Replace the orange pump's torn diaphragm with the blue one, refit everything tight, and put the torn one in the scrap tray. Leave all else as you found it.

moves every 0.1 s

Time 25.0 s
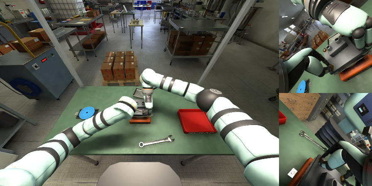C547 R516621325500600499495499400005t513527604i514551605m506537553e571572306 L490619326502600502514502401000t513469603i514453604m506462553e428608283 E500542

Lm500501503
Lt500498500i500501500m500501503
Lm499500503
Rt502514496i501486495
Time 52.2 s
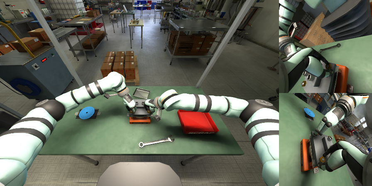C547 R516620325500600499440500580012t513522604i513557605m505536561e603573292 L490620325500600500429500570012t513478604i513444605m505464560e418578300 E500542

R500499499501552500500 L500499499500550500500m500500502
R499499498501548500500 L500499499500546500500
R499499498501541499500 L500499498501540501500
R500499498501524499500 L500499498501523501500
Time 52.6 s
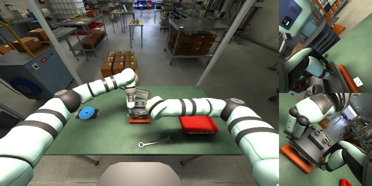C547 R516620325499600500508500600012t513522604i513557605m505536562e590577298 L490621325501600499491501600012t513478604i513443605m505464562e433572306 E500542

L499499498501507501500
R500499498500501499500
R500499499 L500498499500500500500
hold
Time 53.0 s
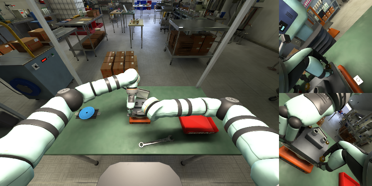C547 R516620325500600501515499599012t513522604i513557605m505536562e588578299 L490621325500600500498500600012t513478604i513443605m505464562e435572307 E500542

hold
hold
Rt500504500i500497500 Lt500495500i500505500
R499498499
Rt500504500i500496500 Lt500495500i500505500
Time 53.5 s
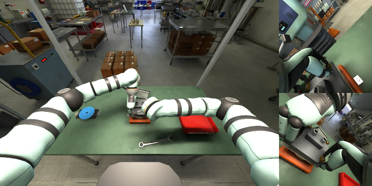C547 R516620325500600501515500599009t513524604i513555605m505536562e588578299 L490621325500600500498500600007t513475605i513447605m505464562e435572307 E500542

Rt500504500i500496500 Lt500498499
Ri500496500 Lt500493498i501507498m500500499
Rt500501500i500499500 Lt501488496i502512496m500500497
R500498499t500505498i501495498 L500498499t501487496i502513495
R500497499500498500500t501510497i502490497m500500498 L500496499500498500500t501487496i502513495m500500497
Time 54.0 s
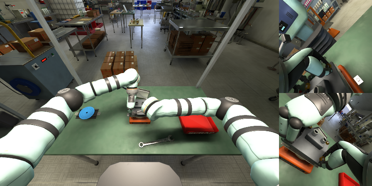C547 R516620325500600500515500599006t513526605i513553605m505536562e588577299 L490621325500600500498500600005t513473604i513449605m505464559e435572307 E500542

R500496499500488500500t501513496i502488496m500500497 L500496499500488500500m500500497
R500497499500475500500 L500497499500475500500t501487496
R499497499500461500500t501513495m500500497 L499497499500462500500m500500497
R499497499499451500500i502489496 L500497499501453500500
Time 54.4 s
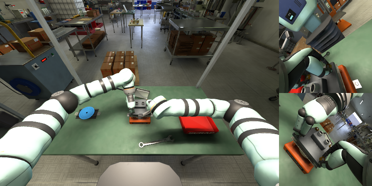C547 R516620325500600500479500598004t513527604i513552605m505536559e596577295 L490620325500600500463500593004t512473604i513449605m505464556e427574304 E500542

R499497499500448500500t501513496m500500497 L500497499500448500500
R499497500500449500500 L499497499500447500500m500500498e462515479
R499498499499450500500 L499497499500447500500
R499498498499452501500m500500498 L500497499500447499500
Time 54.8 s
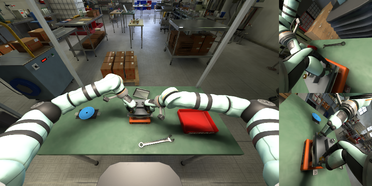C547 R516620325501600500416501554004t514527604i514552605m505536556e606570291 L490620325499600500407499537004t512473604i513449605m505464554e410580296 E500542

R499498498499452501500 L500497499501447499500t502487496m500499499
R499498497500450501500 L499497499501447500500e480502486
R499498497500447500500m500501498 L499497500500448500500
R499498498500445500500 L499498500500450500500
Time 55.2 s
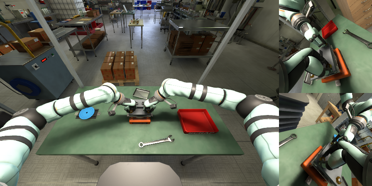C547 R516620325500600500402500482004t513527604i514551605m505537554e601569295 L491620326499600500409499459005t513473604i513449605m505463553e401581290 E500542

R500498499499444500500 L499499499500449500500e510514499
R500499499499445500500 L499499499501449500500
R500499498500449500500 L499499499501452500500
R500499498501456499500 L500499498501458500500
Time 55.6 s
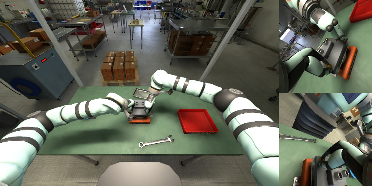C547 R516620325499600499446498416005t513527604i514551604m505537553e584569303 L490620326500600500462500407005t514473604i513449605m505463553e409587291 E500542

R500498498501474498500 L500498498501475500500
R500496498501491499500 L499497498500492500500
R500496498 L499496498
R500495498 L500494498
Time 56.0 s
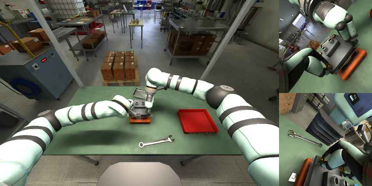C547 R516619325499600500467499406005t513527604i514551604m505537553e579567305 L490619325500600500484500401005t514473604i513449605m505463553e413588293 E500542

R500494498500500499500 L500493499
R500493499 L500493499
R500493499 L500494498
R500495498 L500495498
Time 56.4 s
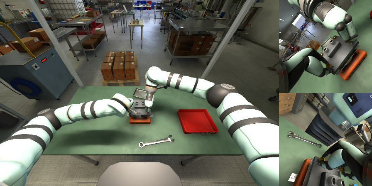C547 R516617325500600500467499406005t513527604i514551604m505537553e579566305 L491617325500600500484500401005t513473604i513449605m505463553e413587294 E500542

hold
L500498500500499500500
hold
hold
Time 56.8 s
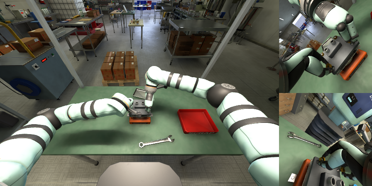C547 R516617325500600499467499406005t513527604i514551604m505537553e579566305 L490617325500600500484500401005t513473604i513449605m505463553e413587294 E500542

R501498499
Rt502514495i501490497m500501500
hold
R500499499
R500499499500502500500 L500498499500502500500
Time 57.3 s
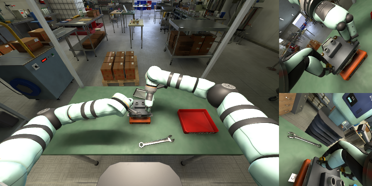C547 R516616325500600500467500406005t514528604i513553605m505538553e579565306 L490617325500600500484500401005t513473604i513449605m505463553e413587294 E500542

R502498500500511500500 L498498500500512500500
R506497502500522500500 L495497502500523500500
R513495506500533500500 L489496506500534500500
R520495511500541500500 L482495511500541500500
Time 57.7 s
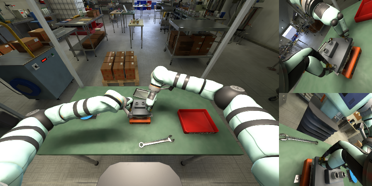C547 R519616327500600499439500421005t514528604i513553605m505538553e588566302 L488616327499600500453499412005t513473604i513449605m505463553e405584291 E500542

R524501513501543500500t501512496i502488496 L479499513500544499500t499487496
R524511512501542500500 L479507514500544499500
R521525511500539501500 L480523514500539499500e493506492
R519538510500535501500 L482537512500534499500e504518494
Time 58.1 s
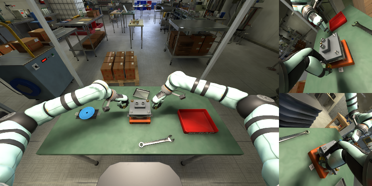C547 R529621333500600499404500474005t514528604i513553605m505538553e604569293 L479621334500600499409499458005t511473604i513449605m505463553e396581286 E500542

R516544509500530500500 L485544509501530499500t502487496
R513543507501525500500 L489544507501525500500
R508539503501514500500 L493540503501515501500
R503533500501504500500 L498533500
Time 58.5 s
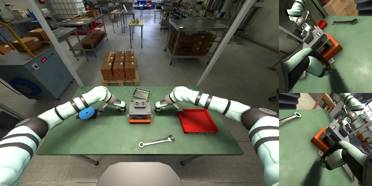C547 R535640336500600499400500510005t514528604i513553605m505538553e608579286 L474641337500600500400500492005t511473604i513449605m505463553e401590284 E500542

R500523498 L499523499
R499512498 L499512499
R499505499 L500505498t503487496
L500500499
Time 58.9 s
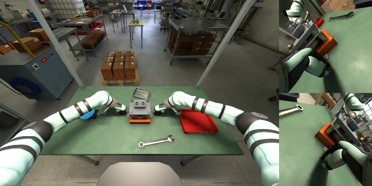C547 R535648336500600500401500510005t514528604i513552605m505538553e606583285 L473648337500600500400500493005t511473604i513449605m505463553e403594283 E500542

R500499499
hold
hold
Rt500506498i501494498 Lt501493498i501506498
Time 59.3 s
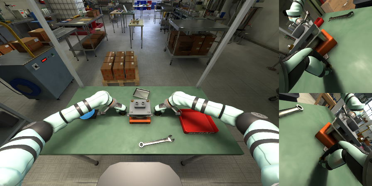C547 R535648336500600500401500510005t514528604i513552605m505538553e606583285 L473648337500600500400500493005t512473604i513449605m505463553e403594283 E500542

Rt500501500i500500501 Lt499500500i500500501
Rt500499500i500501500 Lt500501500i500499500
Rt500499500i500502500 Lt500502500i500499500
Rt500498500i500503500 Lt500502500i500498500
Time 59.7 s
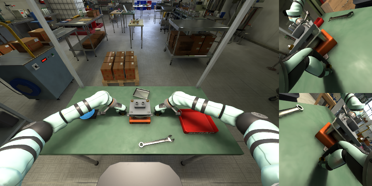C547 R535648336500600500401500510007t514526604i513553605m505538553e606583285 L473648337500600500400500493008t512475605i513447605m505463553e403594283 E500542

R500497499i500503500 L500497499t500502500i500497500
R500486499t500498500i500504500 L500486499t500503500i500496500
R499473499t500497500i500502500m500499502 L500473499m500500502
R498460500m500499505 L502461499t501502500m500500505
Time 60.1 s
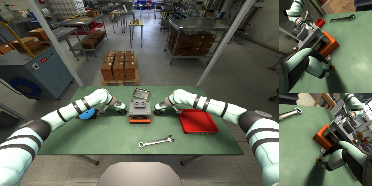C547 R535642336500600500401500510011t514524604i513557605m505538553e608580286 L473642337500600500400500493012t512478604i513444605m505463553e401591284 E500542

R496452501t499498500i499500500 L504452501m500501506
R490451505m500500505e498472512 L508450504500503499500m500501506
R483453509499499500500t499499500m500500502 L514452508499505499500
R477459514m500500502 L522459513499507500500
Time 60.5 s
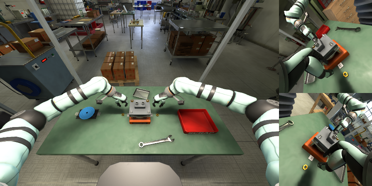C547 R531622339500600500400500509013t513522604i513557605m505537559e608568291 L477622340500600500400500496013t512479604i513443605m506464560e402580291 E500542

R471468516500498500500m500500502 L528468516500509500500m500500502
R470487517 L529488517500509500500
R473507515500499500500m500500502 L526507514500507500500
R483514508 L516514507501504500500
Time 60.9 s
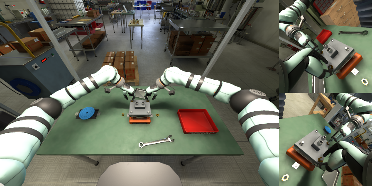C547 R518616346500600499400500507013t513522604i513557605m505537561e595566299 L489616346500600499400500509013t512479604i513443605m506464562e416577300 E500542

R494514501m500500502 L505514501
R499510498 L501510498
R500506498 L500506498
hold
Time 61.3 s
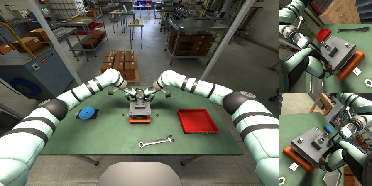C547 R517621347500600499400500507013t513522604i513557605m505537562e594570299 L491621347500600500401500510013t512479604i513443605m506464562e418580300 E500542

hold
Li499499500
R500500499
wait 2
R501500499500497500500t500504500i500496500 L499499499500499500500t500495500i500504500
R501499499500496500500 L499499499500498500500
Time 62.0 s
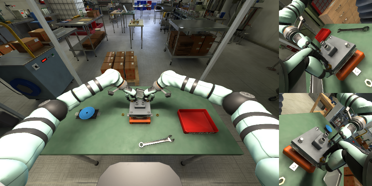C547 R517621347500600500400500505012t513522604i512557605m505537562e593570299 L491621347500600500400500510012t512478604i512443605m506464562e418580300 E500542

R500499499t500504500 Lt500495500
Rt500504500i501495500 Lt500496500i500505500
Rt500500501i500499500 Lt500499500i500501500
R500499499500499500500t500505498i501494498m500500499 Lt501494498i501507498m500499499
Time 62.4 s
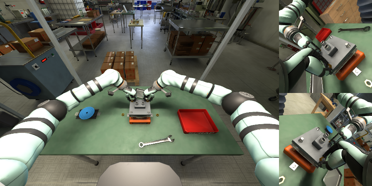C547 R517621347500600499400500504007t513526605i513554605m505537563e593570299 L491621347500600500400500508006t513474605i513446606m506464562e417580299 E500542

Rt501511496i502489496m500500497 Lt501487496i502512496m500500497
Rt501515495i502485495 L500499499500498500500t502485495i503515495
R500499499501495500500m500500497 L500499499500491500500t501486495m500500497
R500498499501489500500m500500497 L500499499500483500500t501485495i502515495m500500497
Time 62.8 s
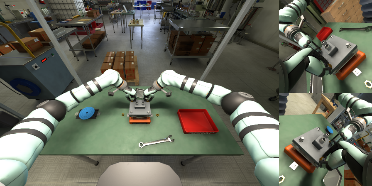C547 R517621347499600500400499500004t513527604i513552605m505537560e592570299 L491621347500600500400500502004t513472604i514448605m506464559e416580299 E500542

R500499499500485500500 L500499499500478500500
R500499499500482500500t501514495m500500497 L500499499500475500500m500500497
R500499499500481500500 L500499499500473500500
R500499499500481499500 L500499500500472500500
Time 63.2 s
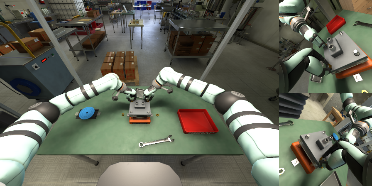C547 R517621347499600500404499474004t513527604i513552605m506537556e587571302 L491621347500600500406500465004t512472604i513448605m506463556e410580297 E500542

R500498499500481499500m500500498 L500499500500466501500t503484495m500500498e496502498
R500498499500481500500 L500499500500459501500
R500499499500477500500 L499499500500453500500
R500498499500473499500m500501498 L499499500500450500500m500499499
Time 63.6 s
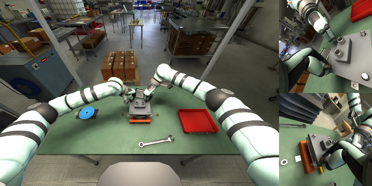C547 R517621347499600500417499444004t513528604i513552605m506537554e578570305 L491621347500600500443499418004t513472604i513448605m506463554e410580296 E500542

R500498499500468499500 L499499499500447500500
R499498499500465499500 L499499499501447500500
R499498498500466499500 L500499499501450501500
R500498498500472499500 L499500498500457501500
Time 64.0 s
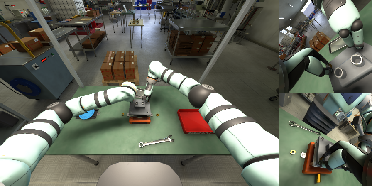C547 R517621347500600499454499411005t514527604i513552605m506538553e560567307 L491621347500600500518500402004t513472604i513448605m506462553e424584299 E500542

R500498498501484500500 L499499498500475501500
hold
R500498498500499499500 L499500498500498500500
R500498498500500499500
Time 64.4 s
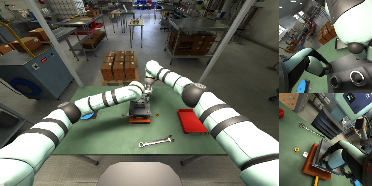C547 R517621347500600499468499405005t514528604i513552605m506538553e554566307 L491621347500600500539500408004t513472604i513448605m506462553e429585300 E500542

L499499498500500500500
hold
hold
hold
R500498497
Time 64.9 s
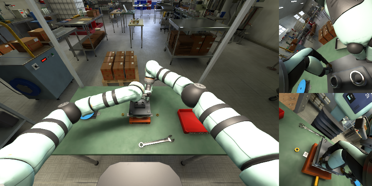C547 R517621347500600499468499405005t514528604i513552605m506538553e554566307 L491621347499600501540501408004t513472604i513448605m506462553e430585300 E500542

Rt499513496
hold
hold
Rt500507498i501493498 Lt500492498i501507498
